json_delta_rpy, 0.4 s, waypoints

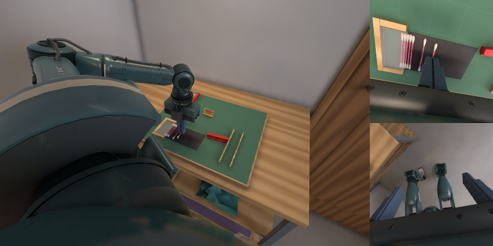R 338 -98 261, 0 0 -100, 0 -100 0, 110. L 303 456 47, -2 -1 -100, 50 -86 0, 1. Base. Head 58 43. Camera 73 70 500, 39 62 -68, 85 -53 0

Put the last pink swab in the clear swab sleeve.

{"right": {"position": {"x": 0.1, "y": -0.1, "z": -0.1}}, "left": {"position": {"x": 0.0, "y": 0.0, "z": -6.0}, "rotation": {"roll": 0.1, "pitch": -0.1, "yaw": -0.4}, "grip": 0.00}, "base": {"forward": 0.1, "left": -0.2, "turn_left": 0.0}}
